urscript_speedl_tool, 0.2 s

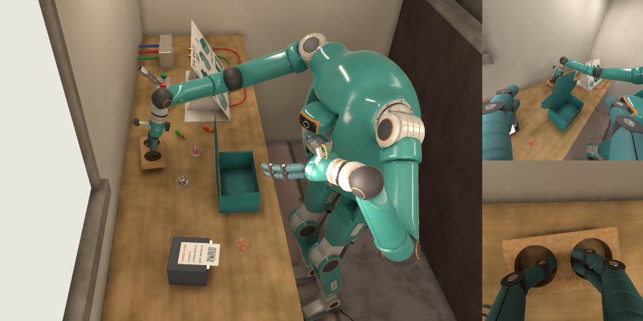R -307 1083 1274, -25 97 -1, -13 -2 99, 17, tips 0 -14 144, 12 19 146, -12 20 145. L 133 728 853, -65 28 71, 70 -15 70, 126, tips 0 75 145, 12 -74 147, -12 -74 147. Base. Camera 1129, 2 66 75, 100 -2 0

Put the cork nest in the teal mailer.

speedl(in_tool([0.049, 0.002, -0.180, 0.00, 0.00, 0.00]), a=5) # right
rq_move(251) # right
set_thumb([0.000, -0.016, 0.008]) # right
set_index([0.000, 0.019, 0.011]) # right
set_middle([0.000, 0.013, 0.003]) # right
speedl(in_tool([0.000, 0.000, 0.000, 0.00, 0.00, 0.00]), a=5) # left
rq_move(0) # left
set_thumb([0.000, 0.000, 0.000]) # left
set_index([0.000, 0.000, 0.000]) # left
set_middle([0.000, 0.000, 0.000]) # left
set_base([0.000, 0.000, 0.00])
